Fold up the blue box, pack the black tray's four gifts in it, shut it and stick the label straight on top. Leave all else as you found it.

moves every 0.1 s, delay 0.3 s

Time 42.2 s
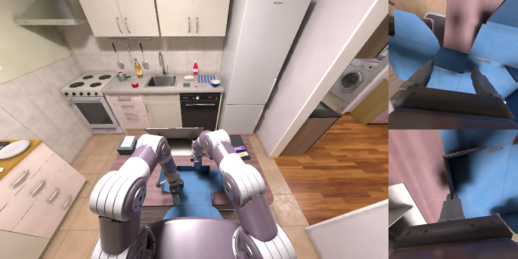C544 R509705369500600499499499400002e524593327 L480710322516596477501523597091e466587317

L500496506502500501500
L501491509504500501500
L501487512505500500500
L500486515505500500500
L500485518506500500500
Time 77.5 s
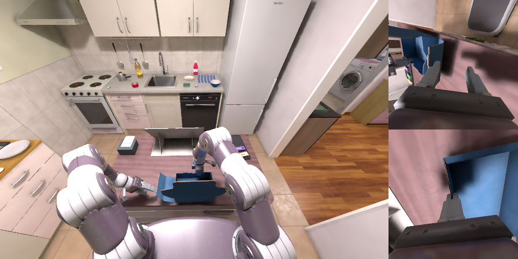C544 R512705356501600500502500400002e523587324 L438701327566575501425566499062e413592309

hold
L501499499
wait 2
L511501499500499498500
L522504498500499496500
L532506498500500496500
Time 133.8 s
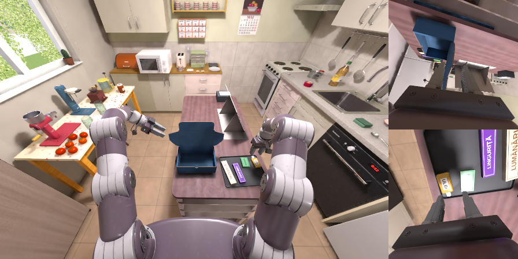C544 R598667369500600501400500494044e574569316 L459640388573568506492500600040e434574323

R497506499
hold
R500501499
hold
hold
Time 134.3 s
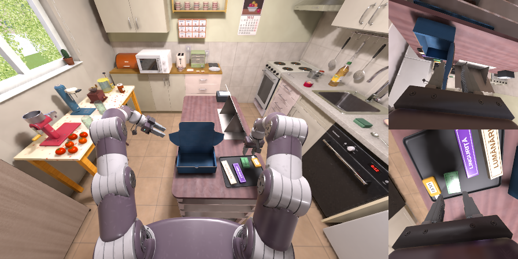C544 R588667369500600500400500503044e569568316 L459640388573568506492500600040e434574324

R508498498500498500500
R517497498500496500500
R526496499501494500500
R531495499501492499500
R529495498501493499500
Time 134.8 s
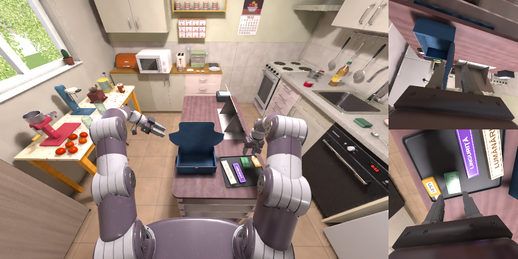C544 R589667369500600500400500501044e570568316 L459640388573568506492500600040e434574323

R522497499501495499500
R512501499501497499500
R503505499
hold
R499501499
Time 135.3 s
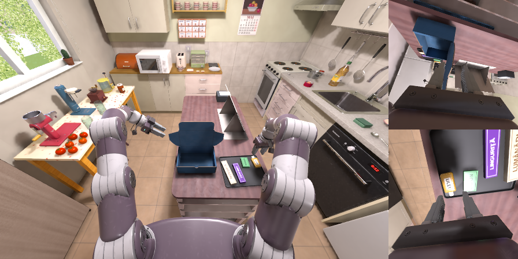C544 R603666368500600501400500490044e577570315 L459640388573568506492500600040e434574324

hold
hold
R492498499500502500500
R483497499499504501500
R474496500499506501500
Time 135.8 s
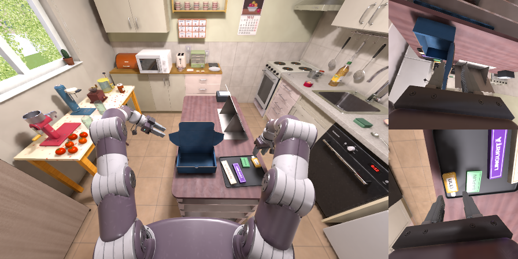C544 R604667368501600501401501489044e578571316 L459640388573568506492500600040e434574323

R469495500499508500500
R471495499499507500500
R477497499500505501500
R488502499500503501500
R496506499
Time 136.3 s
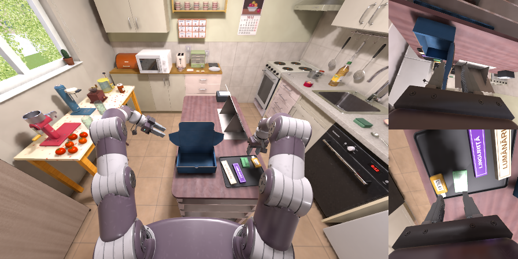C544 R592666369501600500400501499044e572568316 L459640388573568506492500600040e434574323

hold
R500501499
hold
hold
R508498499500498500500
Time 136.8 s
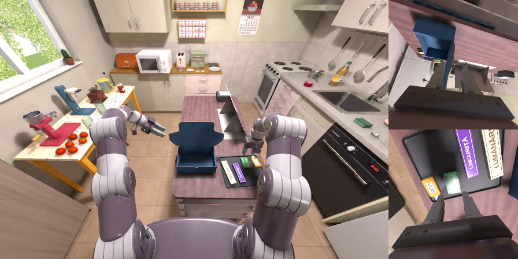C544 R588668369500600500400500503044e569568316 L459640388573568506492500600040e434574323

R518497499501496500500
R527496499501494500500
R531495499501493499500
R529496499501493499500
R522497498501494499500
R512501499
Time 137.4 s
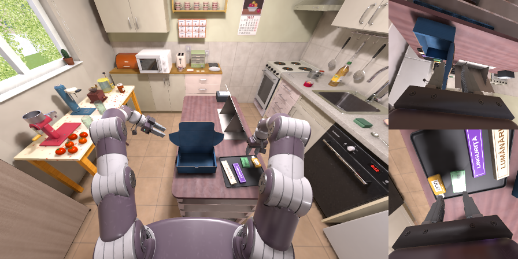C544 R595667369500600500400500497044e573569316 L459640388573568506492500600040e434574323

R504505499
R500504499
hold
hold
hold
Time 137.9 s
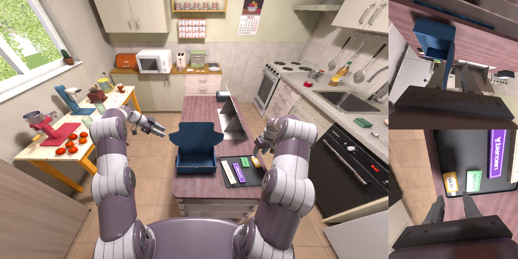C544 R604667369501600501401501489044e578571316 L459640388573568506492500600040e434574324

R492498499500502500500
R483497499499504500500
R473496499499506501500
R468495500499508501500
R470496499499507501500
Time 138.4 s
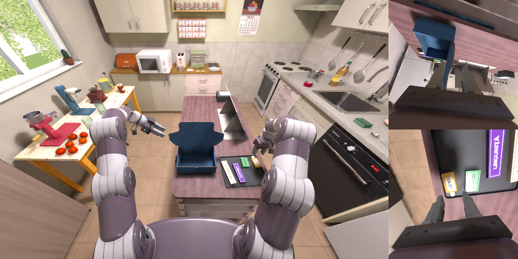C544 R602667369501600501400501491044e577571316 L459640388573568506492500600040e434574323

R477497499500505501500
R487501499500503500500
R496505499500501500500
R500505499
hold
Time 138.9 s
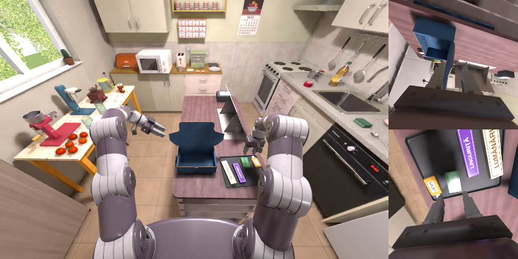C544 R588666369500600500400500502044e570567316 L459640388573568506492500600040e434574324

hold
hold
R508498499500498500500
R517496499500496500500
R526496499501494500500
R531495499501492499500
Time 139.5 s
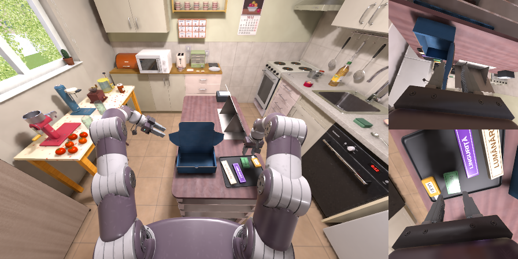C544 R588668369500600500400500503044e569568316 L459640388573568506492500600040e434574323

R530495498501493499500
R523497498501495499500
R512501499
R503505499
R500504499
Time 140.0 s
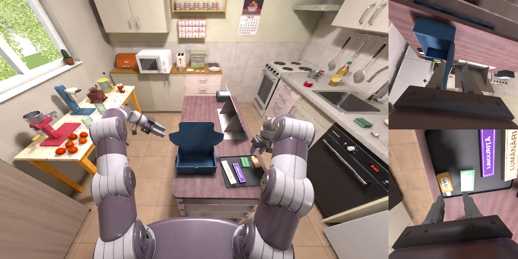C544 R601666369500600501400500492044e576570315 L459640388573568506492500600040e434574323

hold
hold
R491498499500501500500
R482497499500504501500
R474496499499506501500
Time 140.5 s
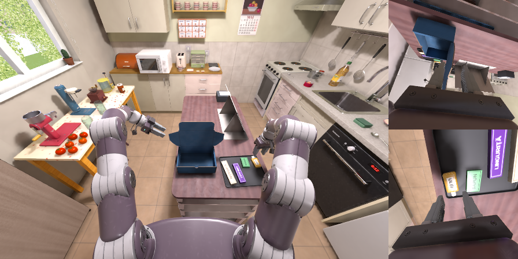C544 R604667369501600501401501490044e578571316 L459640388573568506492500600040e434574323

R469496499499507500500
R470496498499507500500
R477497499500506501500
R488502499
R497505499
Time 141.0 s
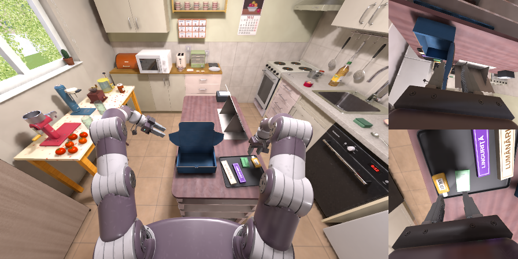C544 R594666369501600500400501497044e572568316 L459640388573568506492500600040e434574323

R500504499
R500501499
hold
hold
R508498499500498500500
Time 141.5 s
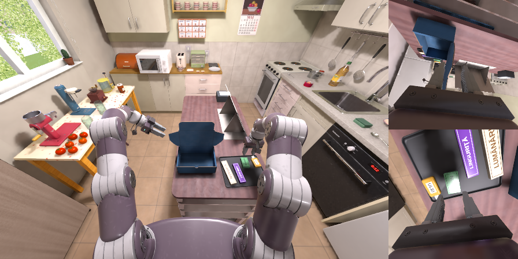C544 R588667369500600500400500503044e569568316 L459640388573568506492500600040e434574323

R517497499500496500500
R526496499500494499500
R531496499501492499500
R529495499501493499500
R522497498501495500500
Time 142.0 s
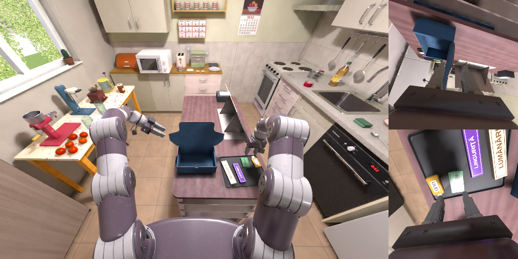C544 R593667369500600500400500499044e571568316 L459640388573568506492500600040e434574323

R512501499501497500500
R504505499
R500504499500500499500
hold
hold
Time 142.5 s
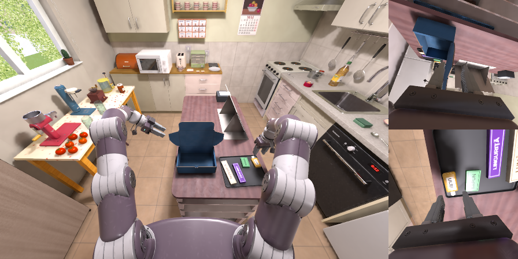C544 R604666369500600501401500489044e577571315 L459640388573568506492500600040e434574324

hold
R492498499500502500500
R483497499500504500500
R473496499499506501500
R468495499499508501500
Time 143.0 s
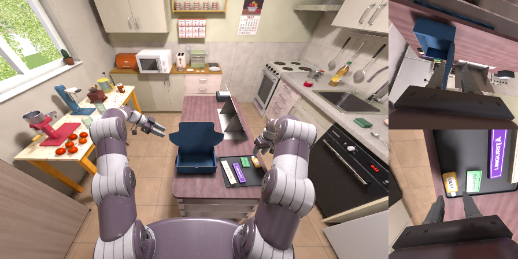C544 R604667369501600501401501489044e578571316 L459640388573568506492500600040e434574323

R471496499499507501500
R478497499499505500500
R488502498500503500500
R496505499e500500505 Le499502501
R500504499
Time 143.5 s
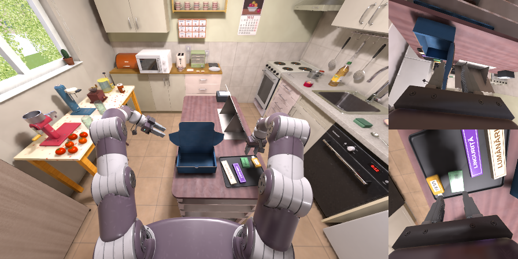C544 R590666369500600500400500501044e571568316 L459640388573568506492500600040e434574324

hold
hold
hold
R508498499500498500500
R517497499500496500500
R526496499501494500500
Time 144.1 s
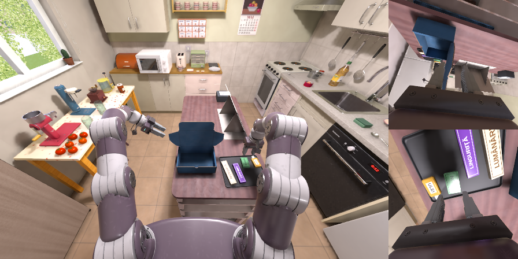C544 R588668369500600500400500503044e569567316 L459640388573568506492500600040e434574323

R531495499501493500500
R529496499501493499500
R523497498501494499500
R512501498
R503505499
